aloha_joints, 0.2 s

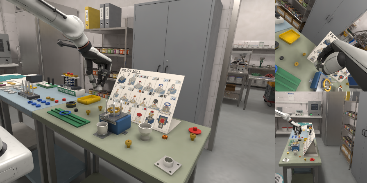R joints 4 -14 127 -1 31 -22, 552 -4 198, 6 -4 -100, 100 6 6, 15, tips 22 48 177, 34 84 179, 9 86 178, -14 61 80, -31 60 73. Torso joints 514. Base. Camera 3 -631 371, 80 55 -25, 57 -82 5
[0.071, -0.246, 2.221, -0.011, 0.538, -0.378, 0.11, 0.022, 0.048, 0.177, 0.034, 0.084, 0.179, 0.009, 0.086, 0.178, -0.014, 0.061, 0.080, -0.031, 0.060, 0.073, 0.514, 0.000, 0.000, 0.000]

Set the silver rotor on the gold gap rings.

[0.209, -0.269, 2.213, 0.102, 0.598, -0.605, 0.01, 0.024, 0.056, 0.175, 0.032, 0.078, 0.177, 0.009, 0.082, 0.177, -0.014, 0.062, 0.079, -0.031, 0.060, 0.073, 0.514, 0.000, 0.000, 0.000]
